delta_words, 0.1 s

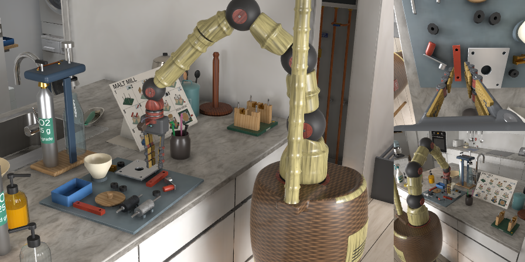R -149 908 2012, 0 100 0, -88 0 47, 27. Base. Camera 990, 0 36 93, 100 0 0

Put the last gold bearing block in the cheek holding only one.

R left 34 up 37 away 17 ccw 1 open 14 B500500500
